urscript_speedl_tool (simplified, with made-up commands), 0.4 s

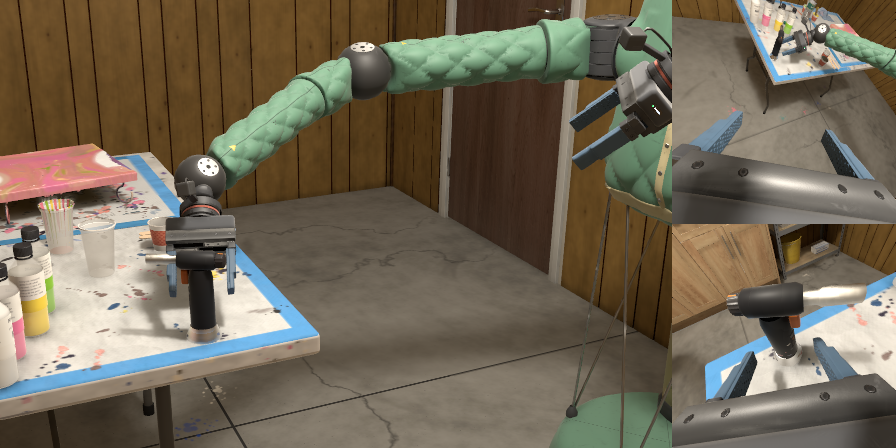R -214 559 1268, 10 60 -80, -99 0 -12, 79. L 332 294 1155, -71 65 27, 19 -19 96, 110. Camera 629, 0 34 94, 100 0 0

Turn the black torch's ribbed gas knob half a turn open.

right: speedl(in_tool([-0.004, 0.002, 0.094, 0.00, -0.02, 0.00]), a=5)
right: rq_move(72)
left: speedl(in_tool([0.000, 0.000, 0.001, 0.00, 0.00, 0.00]), a=5)
left: rq_move(0)
